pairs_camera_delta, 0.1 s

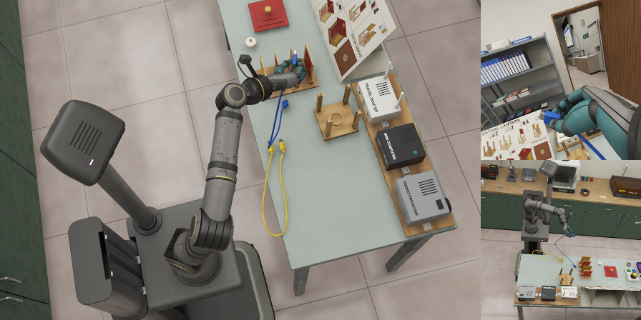R 138 -249 1415, 31 -65 70, 95 25 -20, 6, tips 13 29 104, 20 48 105, 6 49 105. Base. Camera 1705, -8 -36 -93

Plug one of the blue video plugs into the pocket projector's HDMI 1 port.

position x=+5 y=-13 z=-62 rotation rx=+3.3 ry=-2.1 rz=+5.4 grip=-6 thumb thumb_x=+2 thumb_y=+15 thumb_z=-5 index index_x=-1 index_y=-6 index_z=-2 middle middle_x=-1 middle_y=-7 middle_z=-3 | base forward=+0 left=+0 turn_left=+0.0
